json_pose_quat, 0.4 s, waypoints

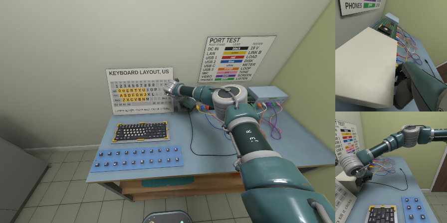R 680 -182 38, 16 -4 -99, -20 -98 1, 9, tips 16 30 106, 18 64 107, 6 43 70, -10 41 60, -22 40 54. Base. Head -4 45. Camera 136 -8 573, 70 -5 -71, -7 -100 0
{"arm": {"position": [0.680, -0.182, 0.038], "rotation": [0.014, 0.991, -0.101, 0.084], "gripper": 0.009, "thumb": [0.016, 0.030, 0.106], "index": [0.018, 0.064, 0.107], "middle": [0.006, 0.043, 0.070], "ring": [-0.010, 0.041, 0.060], "little": [-0.022, 0.040, 0.054]}, "base": [0.000, 0.000, 0.000], "head": [-0.070, 0.786]}

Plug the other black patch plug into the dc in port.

{"arm": {"position": [0.680, -0.182, 0.042], "rotation": [0.014, 0.991, -0.102, 0.084], "gripper": 0.008, "thumb": [0.018, 0.031, 0.106], "middle": [0.007, 0.043, 0.075], "ring": [-0.010, 0.041, 0.064], "little": [-0.022, 0.039, 0.058]}}
